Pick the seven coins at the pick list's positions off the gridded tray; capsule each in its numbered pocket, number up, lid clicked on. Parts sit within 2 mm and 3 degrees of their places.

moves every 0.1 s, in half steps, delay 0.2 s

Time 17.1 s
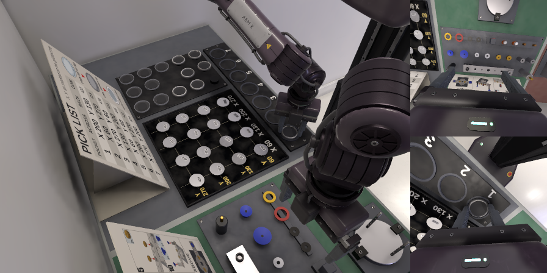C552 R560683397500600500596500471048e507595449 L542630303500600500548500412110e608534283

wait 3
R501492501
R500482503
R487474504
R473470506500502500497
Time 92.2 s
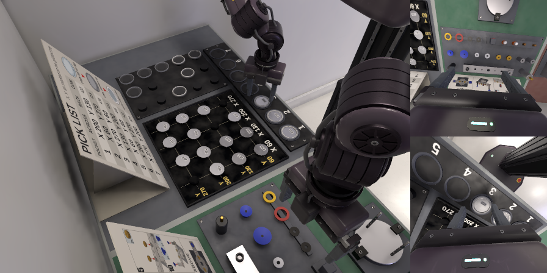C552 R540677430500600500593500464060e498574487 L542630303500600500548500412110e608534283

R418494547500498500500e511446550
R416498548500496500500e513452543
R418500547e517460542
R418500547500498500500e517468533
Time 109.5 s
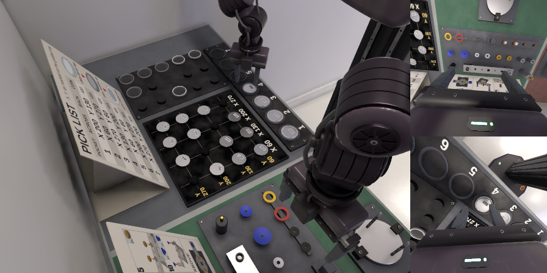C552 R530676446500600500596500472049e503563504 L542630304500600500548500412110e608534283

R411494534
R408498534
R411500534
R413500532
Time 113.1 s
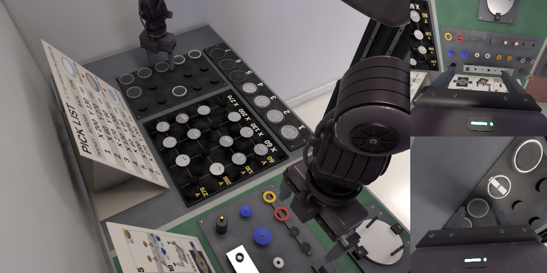C552 R459682473500600500596500471065e500556503 L542630304500600500548500412110e608534283

hold
hold
hold
hold
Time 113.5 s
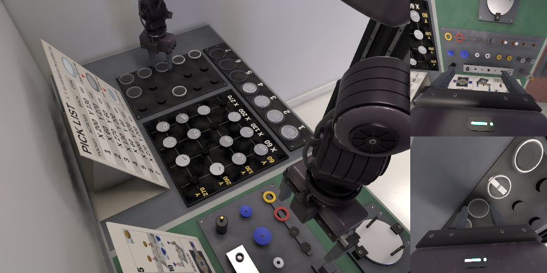C552 R459682473500600500596500471050e500556502 L542630304500600500548500412110e608534283

R503492500501500501490
R504482499
R514472495500500500500
R530468491
R554470482
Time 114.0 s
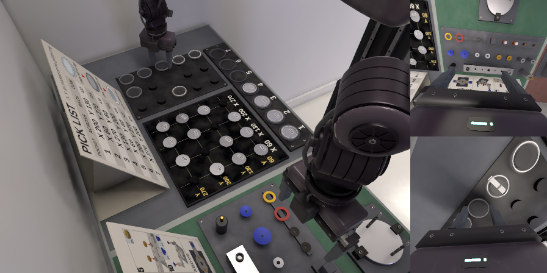C552 R459680473500600500596500471050e500556503 L542630304500600500548500412110e608534283

R577478474
R589486469
R592492466e508494509
R592496466
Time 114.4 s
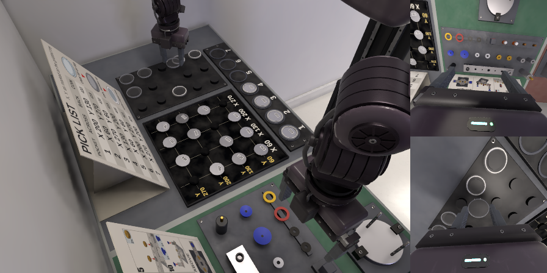C552 R472675468500600500596500471050e505552509 L542630304500600500548500412110e608534283

R592500466
R593502468
R593498468
R593498468
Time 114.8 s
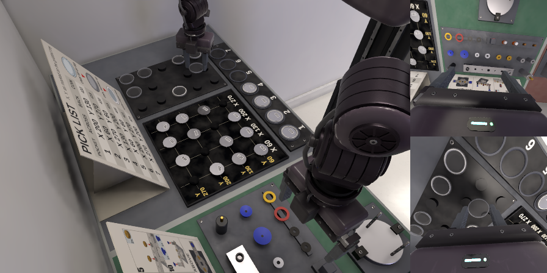C552 R492674461500600500596500471050e507551512 L542630304500600500548500412110e608534283

R593500468
R592500466
R590500468e481524474
R583502472
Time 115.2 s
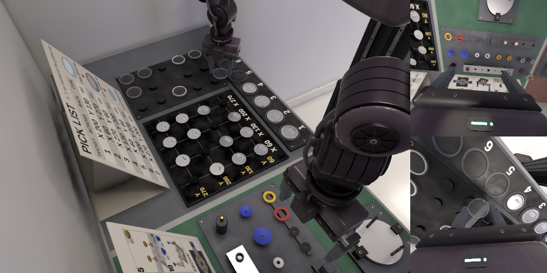C552 R513674453500600500596500471050e507554511 L542630304500600500548500412110e608534283

R572506474
R559512481
R543514487
R526512495
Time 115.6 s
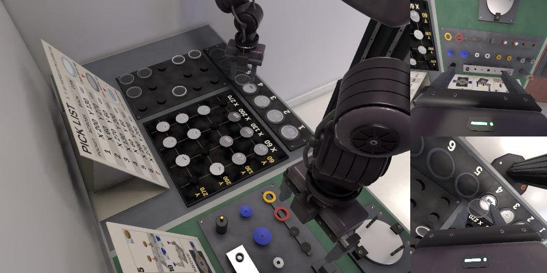C552 R530675446500600500596500471050e503560505 L542630304500600500548500412110e608534283

R511506498
hold
R501500501
hold
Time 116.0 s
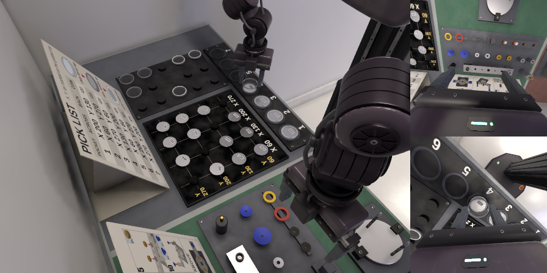C552 R534677444500600500596500471050e502565502 L542630304500600500548500412110e608534283

hold
hold
hold
R500500503
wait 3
R501510501
R503518503
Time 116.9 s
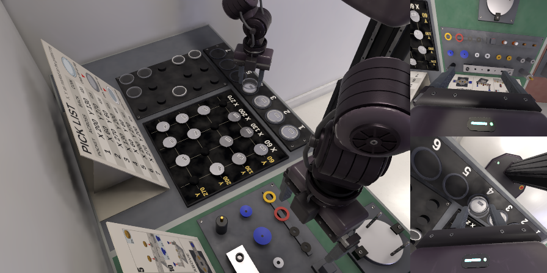C552 R534677445500600500596500471050e502564502 L542630304500600500548500412110e608534283

R504516502
R503512500
R501508501
R501506501
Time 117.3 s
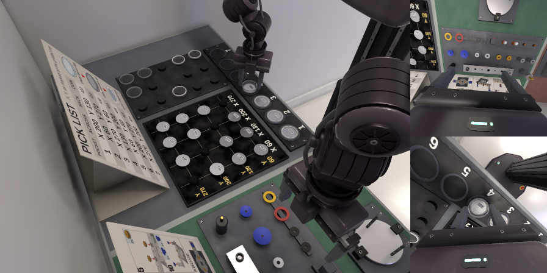C552 R534680445500600500596500471050e502566501 L542630304500600500548500412110e608534283

R501508501
R501512501
R501516501
R501518501
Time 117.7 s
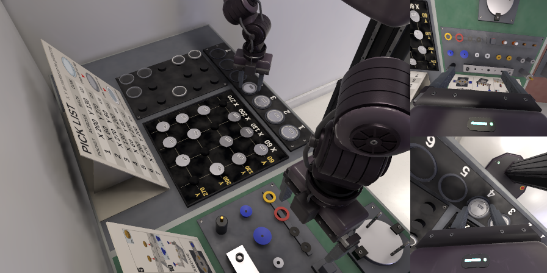C552 R534682445500600500596500471050e502567500 L542630304500600500548500412110e608534283

R500518503
hold
R500518503
hold
R500516503
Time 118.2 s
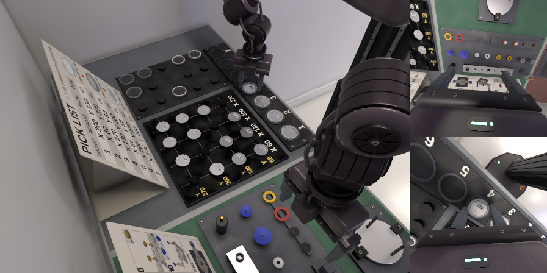C552 R534682445500600500596500471050e502567500 L542630303500600500548500412110e608534283

R500508503
R500502503500500500510
R500500503
hold
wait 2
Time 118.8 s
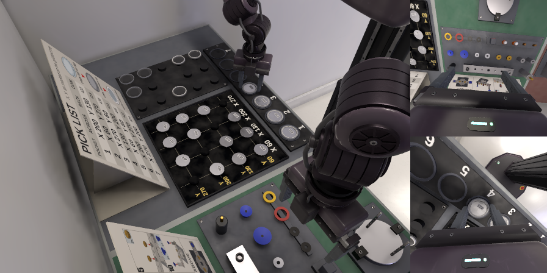C552 R534682445500600500596500471050e502567500 L542630304500600500548500412110e608534283

hold
hold
hold
R501492501e494494497
R500482503
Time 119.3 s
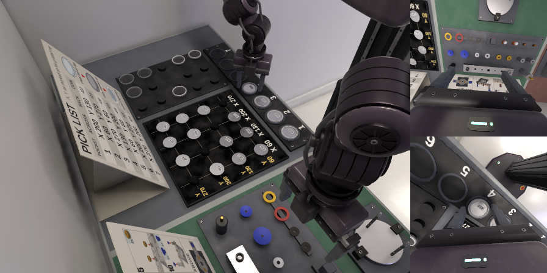C552 R534682445500600500596500471060e502567500 L542630304500600500548500412110e608534283

R491474511
R478470523
R456474544
R439480560
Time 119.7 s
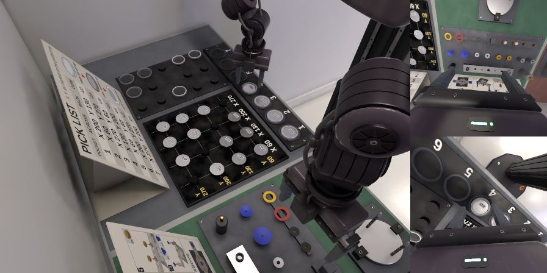C552 R532678446500600500596500471060e502564502 L542630303500600500548500412110e608534283

R430488568
R427494571
R424498571
R424500571
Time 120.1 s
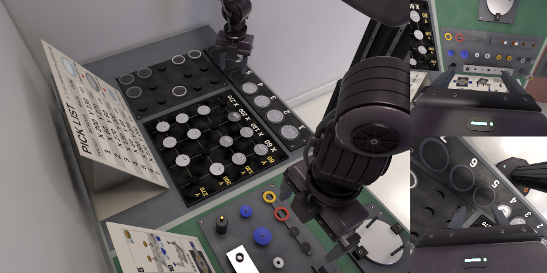C552 R518674460500600500596500471060e510553514 L542630304500600500548500412110e608534283

R426500570
R428498570
R433498566
R440500556
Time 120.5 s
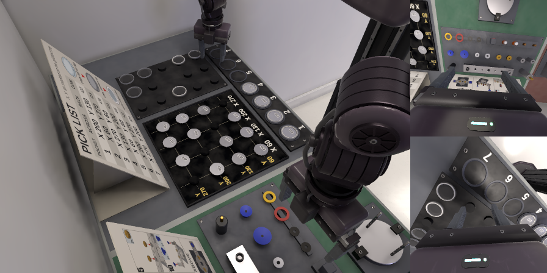C552 R501674476500600500596500471060e517546520 L542630304500600500548500412110e608534283

R453502544
R466504531
R484502518
R496500507
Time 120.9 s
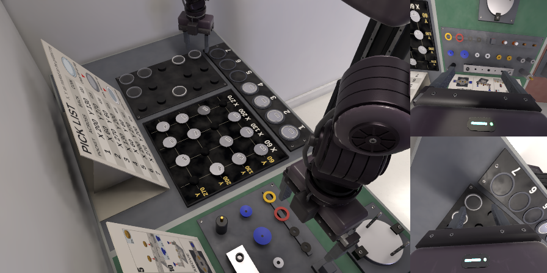C552 R489675488500600500596500471060e519544522 L542630304500600500548500412110e608534283

R500500503
hold
hold
hold
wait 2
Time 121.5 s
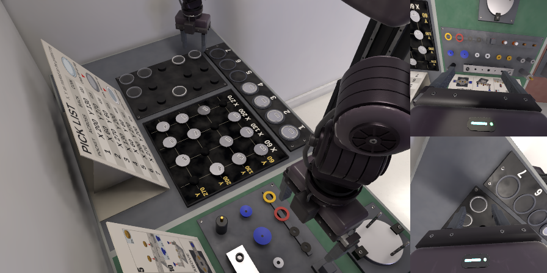C552 R487675489500600500596500471060e518544521 L542630304500600500548500412110e608534283

R504498499
hold
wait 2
R501512499
R501524499
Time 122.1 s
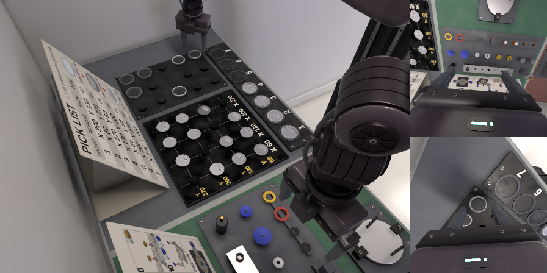C552 R488675489500600500596500471060e518544521 L542630304500600500548500412110e608534283

R503526500
R503520500
R501510499
hold
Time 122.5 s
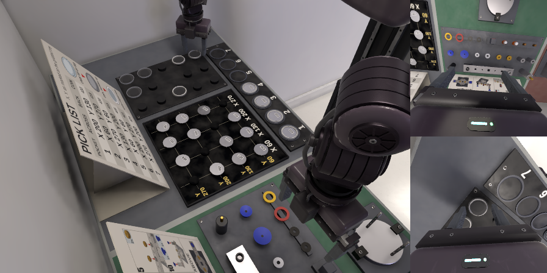C552 R488680489500600500596500471060e516547520 L542630304500600500548500412110e608534283

hold
R503498500500500500480
R503500500
hold
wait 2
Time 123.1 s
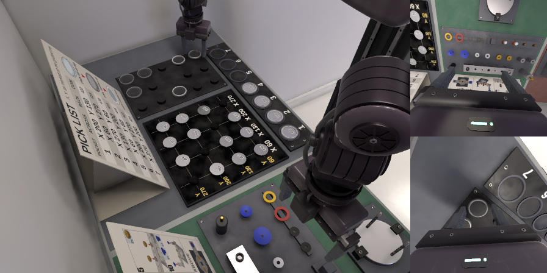C552 R488681489500600500596500471060e515548519 L542630304500600500548500412110e608534283

hold
hold
R501500499500500500493
R501500499500500500504
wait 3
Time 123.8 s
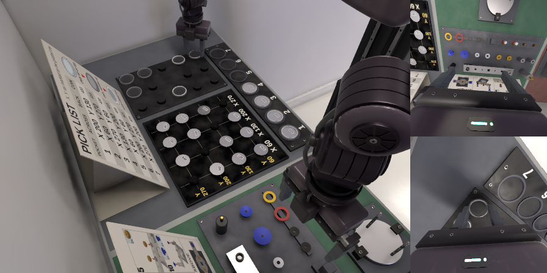C552 R488681489500600500596500471045e515548519 L542630304500600500548500412110e608534283

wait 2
R503492500
R504484499
R513476493
R526472484
R546474470
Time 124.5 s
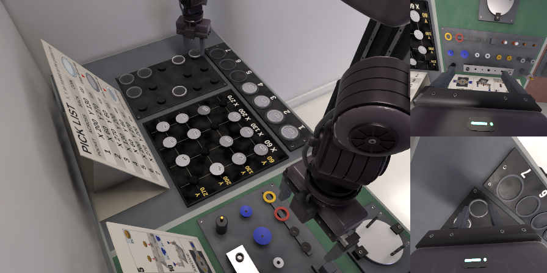C552 R488679489500600500596500471045e516547519 L542630304500600500548500412110e608534283

R565482455
R574490447
R577496445
R578498443
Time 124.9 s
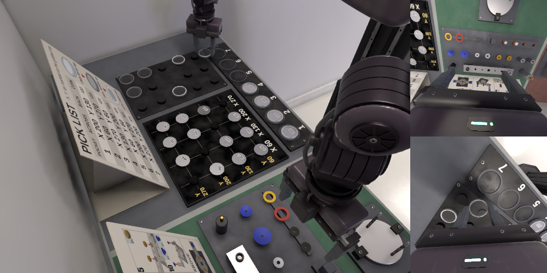C552 R499674481500600500596500471045e519544522 L542630304500600500548500412110e608534283

R578500446
R572504451e474522481
R564508457e470526474
R548512466e474528475
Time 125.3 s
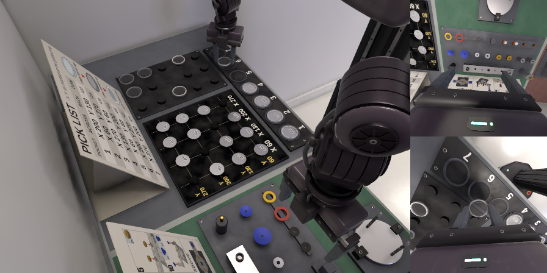C552 R516674468500600500596500471045e517547520 L542630304500600500548500412110e608534283

R536516477e478526477
R520512487
R511506495
hold
